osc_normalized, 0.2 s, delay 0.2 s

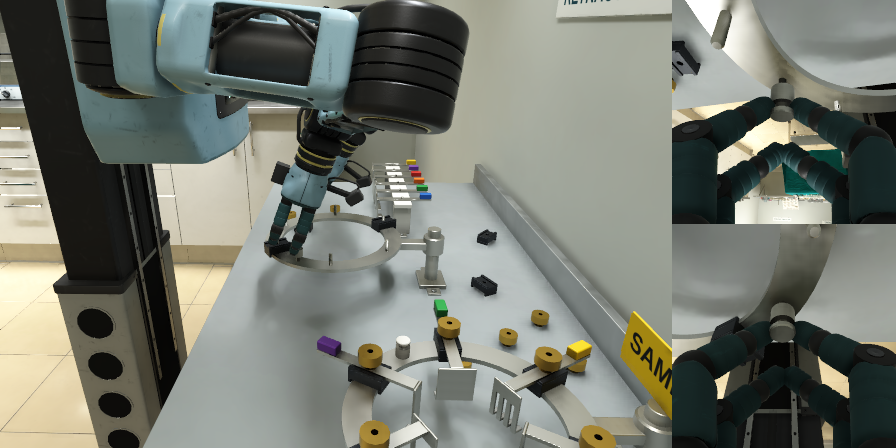R 187 -26 128, -36 1 -93, -1 -100 -1, 8, tips 19 -13 130, 19 12 130, -19 6 129, -19 -6 129. L 197 167 130, -54 16 -82, -26 -97 -1, 8, tips 18 11 131, 19 -14 131, -19 -5 128, -19 5 128. Base. Camera 289 -721 452, -2 92 -39, 100 2 0

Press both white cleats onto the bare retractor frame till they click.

[-0.004, -0.005, -0.028, 0.000, 0.000, 0.000, 1.00, 0.000, 0.000, 0.000, 0.000, 0.000, 0.000, 0.000, 0.000, 0.000, 0.000, 0.000, 0.000, 0.000, -0.001, -0.028, 0.000, 0.000, 0.000, 1.00, 0.000, 0.000, 0.000, 0.000, 0.000, 0.000, 0.000, 0.000, 0.000, 0.000, 0.000, 0.000, 0.000, 0.000, 0.000]
